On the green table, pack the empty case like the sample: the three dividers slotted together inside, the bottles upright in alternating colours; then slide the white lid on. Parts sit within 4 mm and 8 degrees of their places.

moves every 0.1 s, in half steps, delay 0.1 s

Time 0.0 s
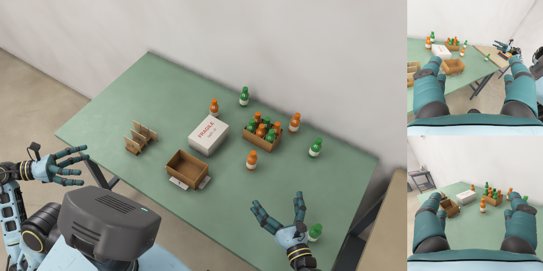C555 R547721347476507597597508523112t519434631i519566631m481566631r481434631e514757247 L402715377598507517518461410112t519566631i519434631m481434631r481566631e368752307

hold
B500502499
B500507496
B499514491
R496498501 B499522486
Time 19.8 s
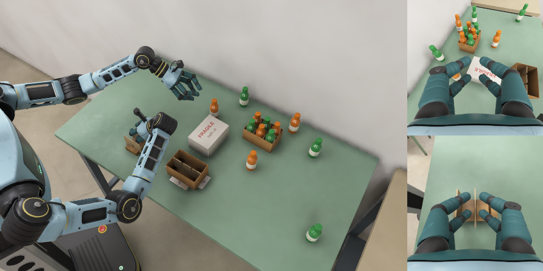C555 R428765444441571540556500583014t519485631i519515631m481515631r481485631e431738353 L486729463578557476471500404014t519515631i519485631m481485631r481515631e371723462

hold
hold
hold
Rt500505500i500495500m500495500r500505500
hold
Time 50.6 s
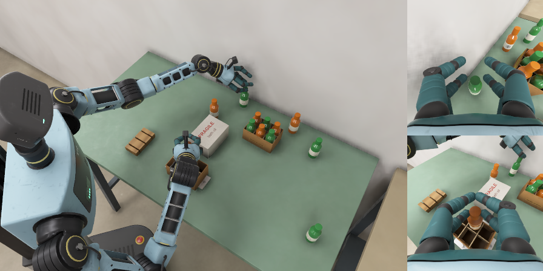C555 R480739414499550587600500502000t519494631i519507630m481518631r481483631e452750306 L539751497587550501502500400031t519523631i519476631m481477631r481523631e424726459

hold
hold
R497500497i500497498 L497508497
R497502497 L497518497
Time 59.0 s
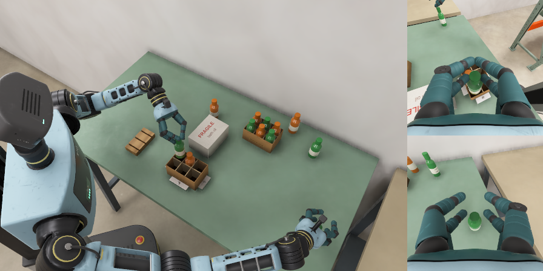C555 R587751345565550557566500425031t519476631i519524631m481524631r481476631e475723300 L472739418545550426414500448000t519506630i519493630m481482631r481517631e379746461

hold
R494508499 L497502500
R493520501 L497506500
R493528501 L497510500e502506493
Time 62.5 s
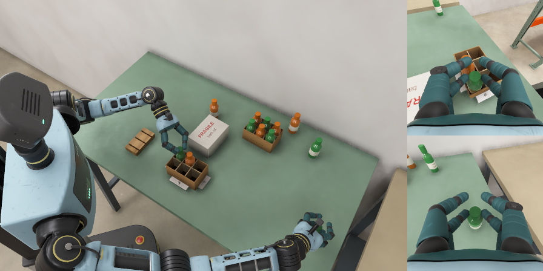C555 R586757345565550557566500425016t519483631i519516631m481518632r481482632e474724301 L472756418545550426414500448023t519520631i519481631m481479631r481521631e373749456

Rt500505500i500494500m500500499 L499500498i500497500r500502500
Rt500505500i500494500
Rt500505500i500494500 L499496498i500501500
Rt500505500i500494500 L497482500
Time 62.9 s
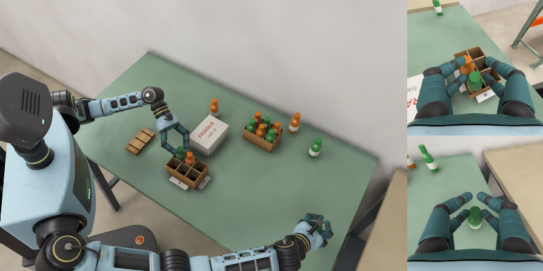C555 R586757345565550557566500425003t519490631i519509631m481518631r481482632e474724301 L472756418545550426414500448032t519524631i519476631m481476631r481524631e373749456

Rt500505500 L495466504501498502500
Rt500503498i500495497m500493498r500507498 L489454517501490502500e495492509
Rt500506496i500489494m500486496r500514495 L480450538503480503500e478490511
Rt500501498i500496497m500494498r500507498 L466458568504476502500e457486508
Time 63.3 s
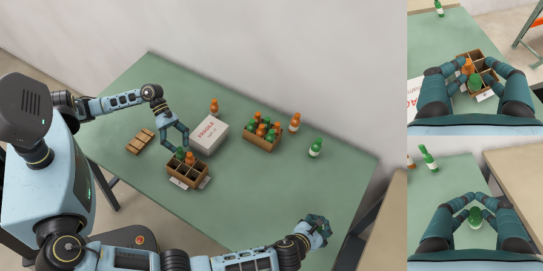C555 R586757345565550557566500425000t519493631i519506631m481517631r481483631e474724301 L471750420547550427416500446031t519524631i519477631m481476631r481524631e372747458

Rr500506498 L455470593505476503500e447484505
L448482609503478503500
R494496499 L447490615503480503500
R490482503500494500500 L447496615503482503500
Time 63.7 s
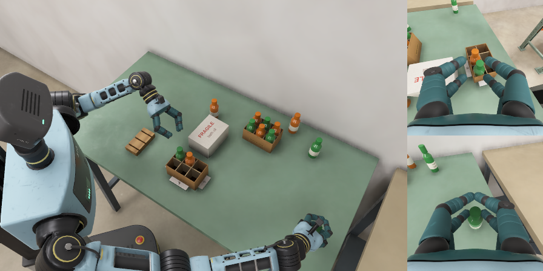C555 R586757345565550557566500425000t519492630i519505630m481518631r481483631e474725301 L464745436556553436425500434031t519524631i519477631m481476631r481524631e362745458

R478468508502486499500 L447498615504480505500
R451454523502480499500 L446498616504478505500
R421452540500476500500 L444498614505478503500
R396454553500476500500 L448498609505478503500
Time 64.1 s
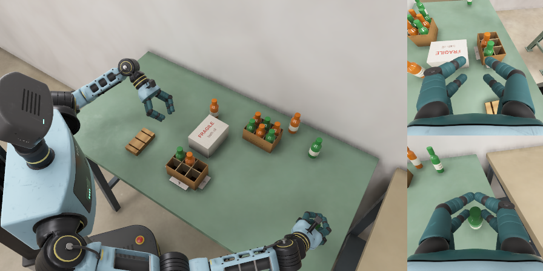C555 R581752347561550562571500430000t519492630i519505630m481518631r481483631e472729297 L455745456562555444433499426031t519524631i519477631m481476631r481524631e356743457

R382460562500476500500e453560466 L453498599504480502500
R376468564500476500500e454554473 L462500579503484503500
R376472564501476502500e456546479 L472500557503488503500
R376472564501474502500e462536482 L483500533
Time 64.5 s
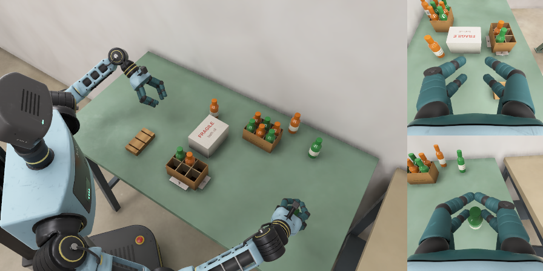C555 R562746357553550569580499439000t519492630i519505630m481518631r481483631e464739291 L448745472567557452442500419031t519524631i519477631m481476631r481524631e353742457

R376474564503474500500
R376474567503472500500
R376474567501472502500
R376472567501472502500 L499498498
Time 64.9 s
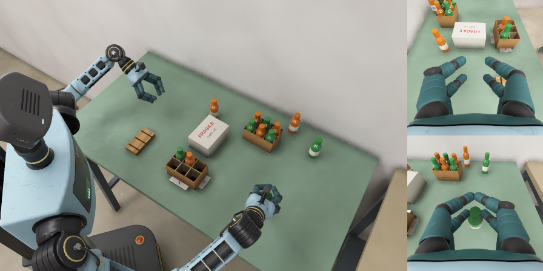C555 R541741369542550576587500451000t519492630i519505630m481518631r481483631e458743288 L446745475567557453443500418031t519524631i519477631m481476631r481524631e353741457

R376472564500472500500e483518504
R376472564500472500500e482518510
R376474564501472502500
R376472564501472502500
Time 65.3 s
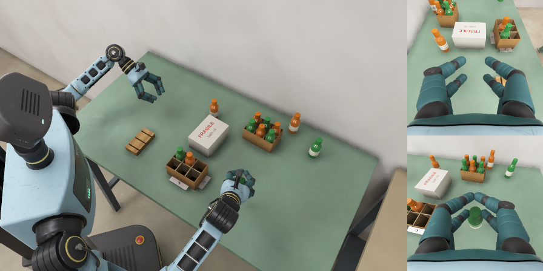C555 R520737380531550581594499465000t519492630i519505630m481518631r481483631e455746289 L446745475567557453443500418031t519524631i519477631m481476631r481524631e353741457

R376472564501472502500
R376472564501472502500
R378472566501474502500e495510535
R376474564500474500500e496510542
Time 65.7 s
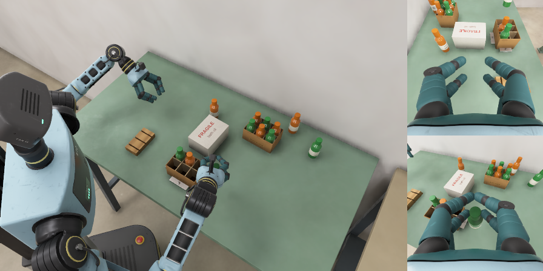C555 R499733391518550585598500480000t519492630i519505630m481518631r481483631e454748293 L446745475567557454443500418031t519524631i519477631m481476631r481524631e353741457

R378480563500474500500
R388502557500472500500
R408524549501472502500
R441542529501478502500
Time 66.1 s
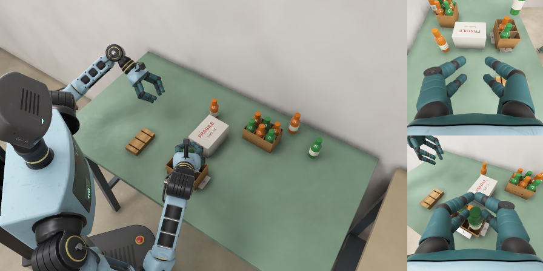C555 R479731402505551586600500495000t519492630i519505630m481518631r481483631e452750299 L446745475567557454443500418031t519524631i519477631m481476631r481524631e353741457

R471544512
R490534501
hold
hold
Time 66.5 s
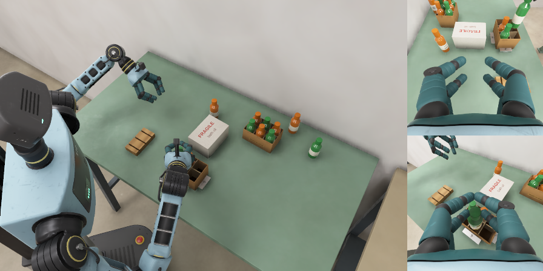C555 R474738405498550586600500502000t519492630i519505630m481518631r481483631e450751297 L447745475567557454443500418031t519524631i519477631m481476631r481524631e353741457

hold
hold
hold
hold
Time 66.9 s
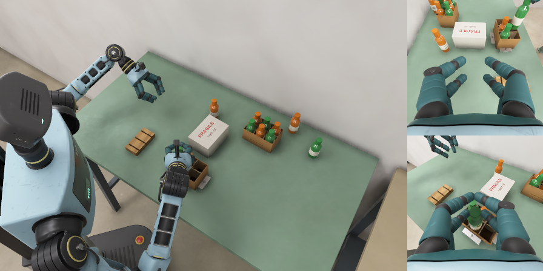C555 R474738405498550586600500502000t519492630i519505630m481518631r481483631e450751297 L446745475567557454443500418031t519524631i519477631m481476631r481524631e353741457

R502498496 L499498496
hold
hold
R499498496
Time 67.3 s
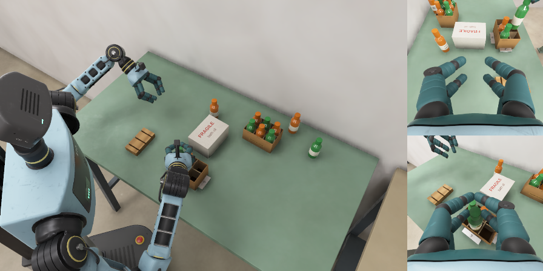C555 R474738405498550586600501502000t519492630i519505630m481518631r481483631e450751297 L447745475567557454443500418031t519524631i519477631m481476631r481524631e353741457

hold
hold
hold
hold
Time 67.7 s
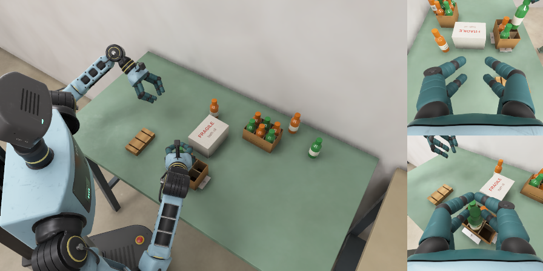C555 R474738405498550586600500502000t519492630i519505630m481518631r481483631e450751297 L447745475567557454443500418031t519524631i519477631m481476631r481524631e353741457

hold
hold
hold
hold
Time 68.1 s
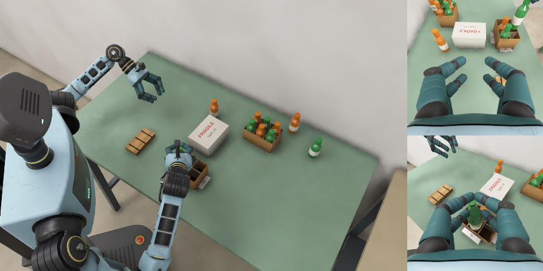C555 R474738405498550586600500502000t519492630i519505630m481518631r481483631e450751297 L447745475567557454443500418031t519524631i519477631m481476631r481524631e353741457

hold
hold
hold
hold
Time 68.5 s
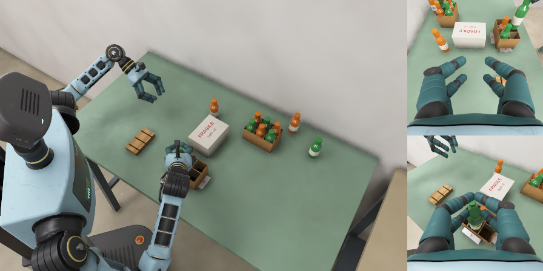C555 R474738405498550586600500502000t519492630i519505630m481518631r481483631e450751297 L447745475567557454443500418031t519524631i519477631m481476631r481524631e353741457

hold
hold
hold
hold
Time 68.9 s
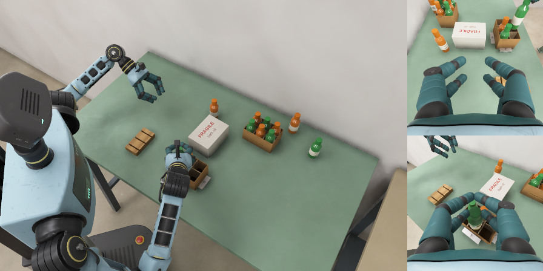C555 R474738405498550586600500502000t519492630i519505630m481518631r481483631e450751297 L447745475567557454443500418031t519524631i519477631m481476631r481524631e353741457

hold
hold
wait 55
R500502497
R500506497
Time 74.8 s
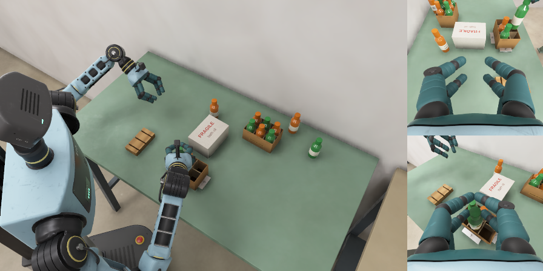C555 R474738405498550586600500502000t519492630i519505630m481518631r481483631e450751297 L447745475567557454443500418031t519524631i519477631m481476631r481524631e353741457

R500510497
R500512497
R500512497e490506501
R500512497
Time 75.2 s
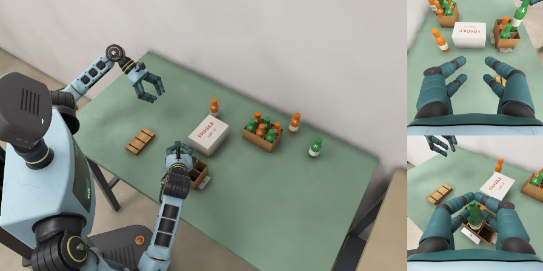C555 R474740405498550587600500502000t519492630i519505630m481518631r481483631e449752297 L447745475567557454443500418031t519524631i519477631m481476631r481524631e353741457

R497510497
hold
hold
hold
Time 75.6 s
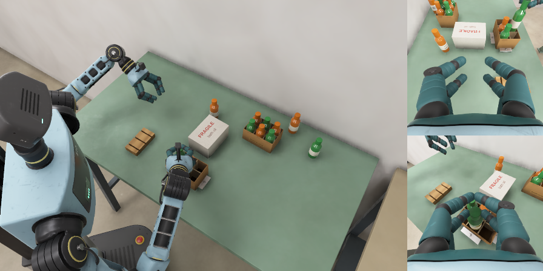C555 R474742405498550587600500502000t519492630i519505630m481518631r481483631e448752297 L447745475567557454443500418031t519524631i519477631m481476631r481524631e353741457

hold
hold
hold
hold
hold
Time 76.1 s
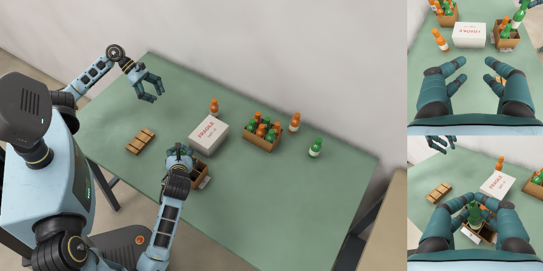C555 R474742405498550586600500502000t519492630i519505630m481518631r481483631e448752297 L447745475567557454443500418031t519524631i519477631m481476631r481524631e353741457

hold
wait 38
R500500497
R500516497
R500534497
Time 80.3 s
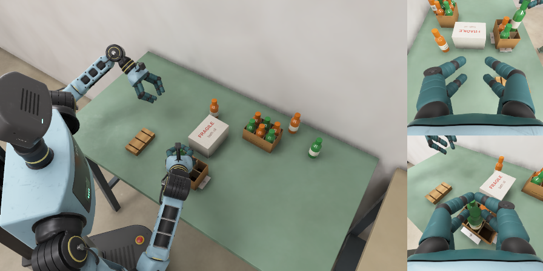C555 R474742405498550586600500502000t519492630i519505630m481518631r481483631e448752296 L447745475567557454443500418031t519524631i519477631m481476631r481524631e353741457

R499556496
R499566496
R499558496
R497542497
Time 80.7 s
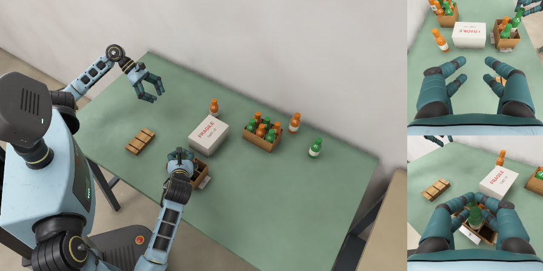C555 R475752405498550587600501502000t519492630i519505630m481518631r481483631e444754293 L447745475567557454443500418031t519524631i519477631m481476631r481524631e353741457

hold
hold
hold
hold
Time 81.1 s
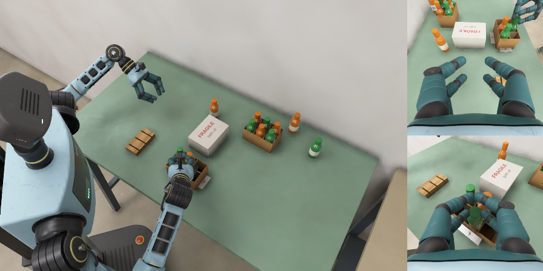C555 R474756405498550587600501502000t519492630i519505630m481518631r481483631e443754293 L447745475567557454443500418031t519524631i519477631m481476631r481524631e353741457

hold
hold
hold
hold
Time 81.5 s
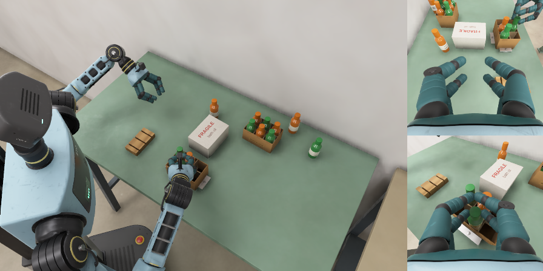C555 R474756405498550586600500502000t519492630i519505630m481518631r481483631e443754293 L447745475567557454443500418031t519524631i519477631m481476631r481524631e353741457

hold
hold
hold
hold
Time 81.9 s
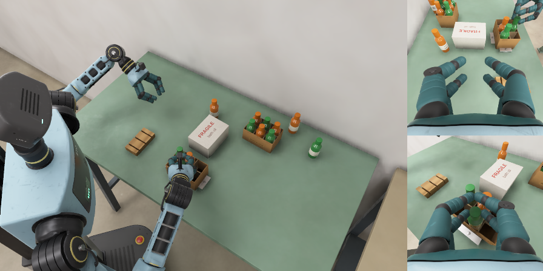C555 R474756405498550586600500502000t519492630i519505630m481518631r481483631e443754293 L447745475567557454443500418031t519524631i519477631m481476631r481524631e353741457

hold
hold
hold
hold
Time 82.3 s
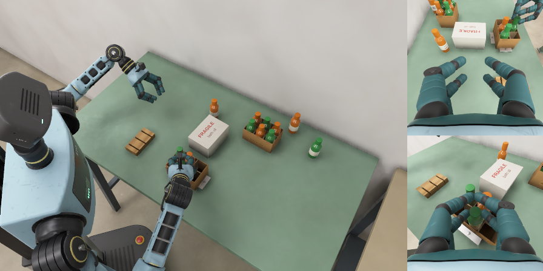C555 R474756405498550586600500502000t519492630i519505630m481518631r481483631e443754293 L447745475567557454443500418031t519524631i519477631m481476631r481524631e353741457

hold
hold
hold
hold
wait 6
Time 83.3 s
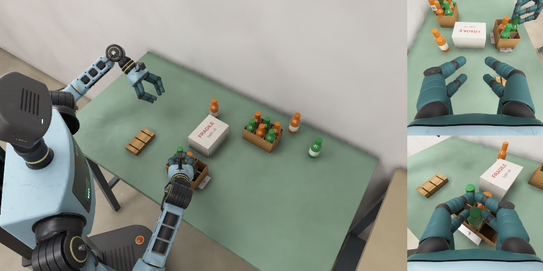C555 R474756405498550586600500502000t519492630i519505630m481518631r481483631e443754293 L447745475567557454443500418031t519524631i519477631m481476631r481524631e353741457

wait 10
Rt500501500i500498499m500495499r500505498
Rt500495500i500506500m500499499r500501499
Rt500487501i500514501m500504500r500496500
Rt500485501i500517501m500506500r500494500
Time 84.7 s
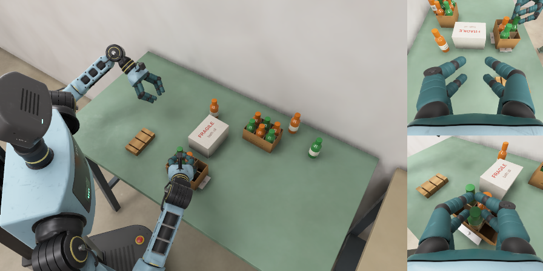C555 R474756405498550586600500502007t519487631i519511631m481519631r481482631e443754293 L447745475567557454443500418031t519524631i519477631m481476631r481524631e353741457

Rr500494500
Rr500497500
Rm500501500
hold
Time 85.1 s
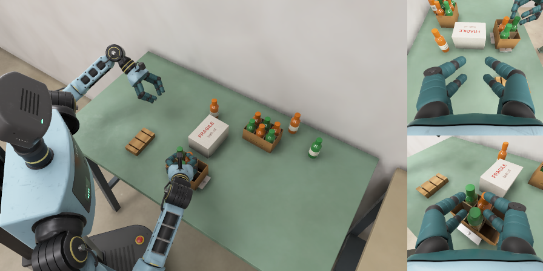C555 R474755405498550586600500502031t519476631i519523631m481524631r481477631e443754293 L447745475567557454443500418031t519524631i519477631m481476631r481524631e353741457

R499496498
R499486498
R499470498e505500509
R499454496e510498512
R497450497
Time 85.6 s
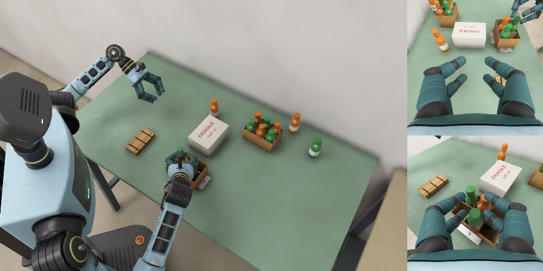C555 R475753405498550586600500502031t519476631i519523631m481524631r481477631e444754294 L447745475567557454443500418031t519524631i519477631m481476631r481524631e353741457

R497454497
R499466498
R499480498
hold
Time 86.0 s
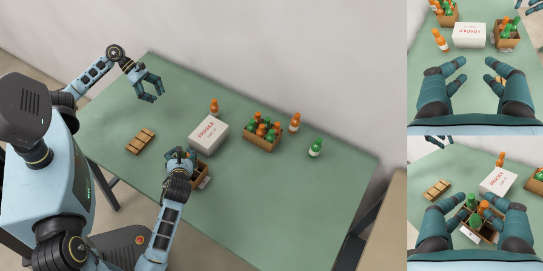C555 R475746405498550586600501502031t519476631i519523631m481524631r481477631e447753296 L447745475567557454443500418031t519524631i519477631m481476631r481524631e353741457

hold
hold
hold
B501497504
B503491512
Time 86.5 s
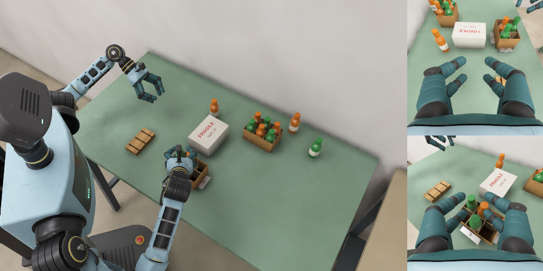C555 R474745405498550586600500502031t519476631i519523631m481524631r481477631e447753296 L446745475567557454443500418031t519524631i519477631m481476631r481524631e353741457

B505484521
B507478530
B510471539
B512465547
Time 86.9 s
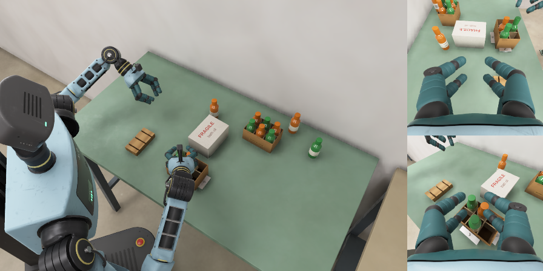C555 R475745405492550586600500509031t519476631i519523631m481524631r481477631e457753293 L442745473571557458449500414031t519524631i519477631m481476631r481524631e350741446

B514460554
B516455561
B519451567
B520447572
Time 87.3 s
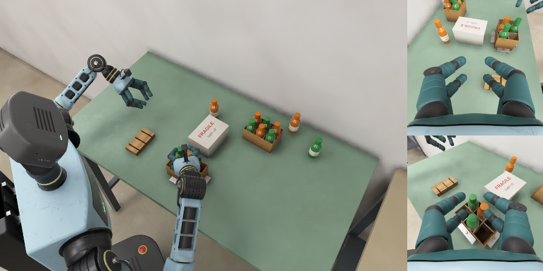C555 R477745405478550584597500526031t519476631i519523631m481524631r481477631e479753292 L433745467577557471464500407031t519524631i519477631m481476631r481524631e346741424

B521444577
B522442580
B523440582
L502500499 B524439583
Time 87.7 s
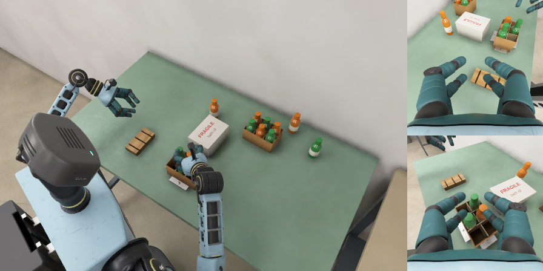C555 R479745405459550576588500547031t519476631i519523631m481524631r481477631e508753297 L422745455581557489487500401031t519524631i519477631m481476631r481524631e348741393

B524439583
B523441581
R502500499 B522442579
B522444577
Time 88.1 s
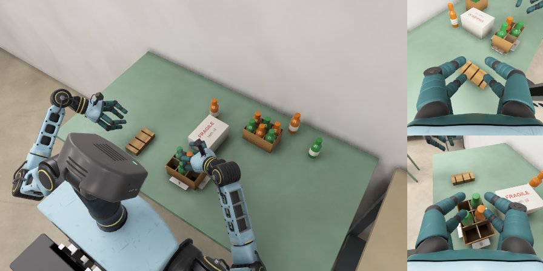C555 R481745407442550564574500567031t519476631i519523631m481524631r481477631e535753308 L414745441581557509511500401031t519524631i519477631m481476631r481524631e357741363

B520447573
B518451567
B516455561
B515460555
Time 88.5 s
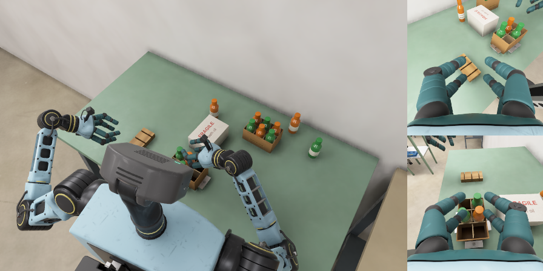C555 R483745408429550550558501581031t519476631i519523631m481524631r481477631e556753323 L410745428577557526532500405031t519524631i519477631m481476631r481524631e370741340

B513465548
B510471539
B507477531
B505484522
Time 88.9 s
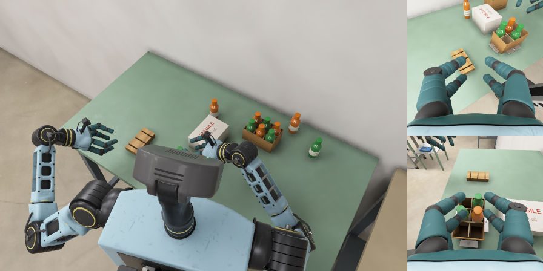C555 R484745410423550540547501588031t519476631i519523631m481524631r481477631e566753333 L409745420573558536544500410031t519524631i519477631m481476631r481524631e380741328

B503491513
hold
hold
hold
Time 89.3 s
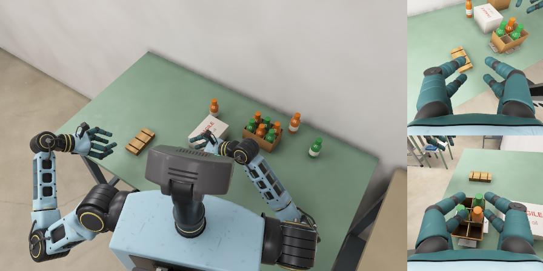C555 R484745410422550538544501590031t519476631i519523631m481524631r481477631e568753336 L409745417572558539547500412031t519524631i519477631m481476631r481524631e382741326

hold
hold
R521498506500502500500
R538498515500506500500
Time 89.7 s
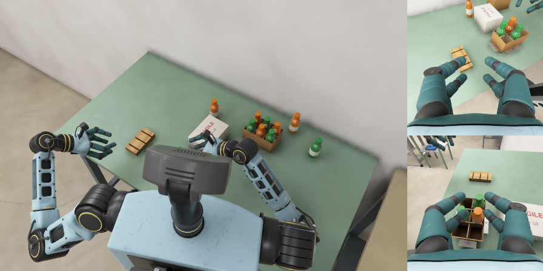C555 R484745410422550538544501590031t519476631i519523631m481524631r481477631e568753335 L408745417572557539547500412031t519524631i519477631m481476631r481524631e382741326

R568498532499510498500
R591500544499514498500
R613500554499516498500e540484495
R624498558499518498500e537484495
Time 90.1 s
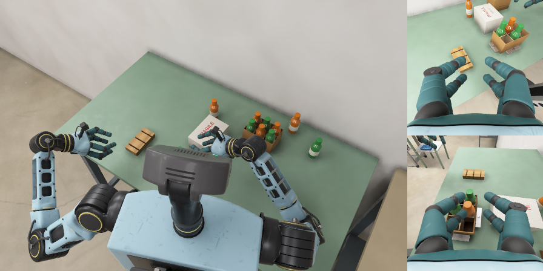C555 R495745416425551542549501587031t519476631i519523631m481524631r481477631e574751335 L408745417572557539547500412031t519524631i519477631m481476631r481524631e382741326

R627498561499520498500
R627498561497520497500
R627498561497520497500
R628498560499520496500
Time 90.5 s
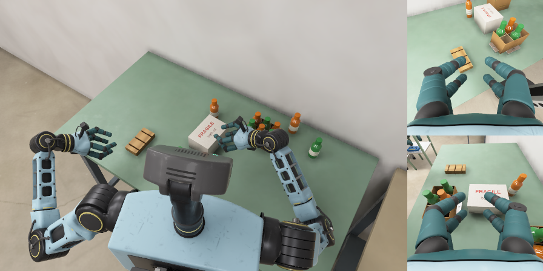C555 R517745427430552549558502581031t519476631i519523631m481524631r481477631e581747335 L408745417572557539547500412031t519524631i519477631m481476631r481524631e382741326

R628498560500520497500
R629498561500520497500e520476515
R627498561499520498500e515476521
R628498563497522497500e513472525
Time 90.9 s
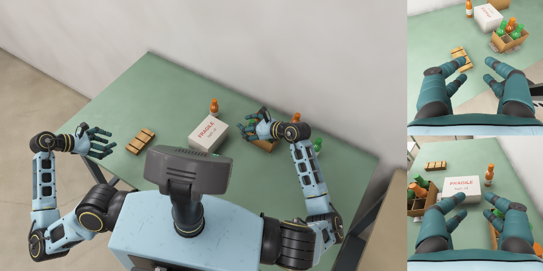C555 R539745438437554556567501574031t519476631i519523631m481524631r481477631e585743337 L408745417572557539547500412031t519524631i519477631m481476631r481524631e382741326

R627498561497522497500e513468531
R627498561499522496500e511466535
R627498561499520496500
R627500561499520496500
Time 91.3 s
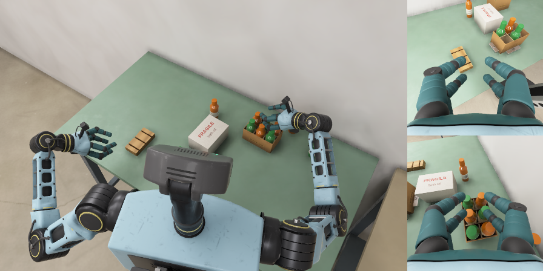C555 R561745449444555562575502566031t519476631i519523631m481524631r481477631e587737343 L408745417572557539547500412031t519524631i519477631m481476631r481524631e382741326

R623506559499518496500
R613516554499520496500
R585526539499518496500
R555532525497518497500
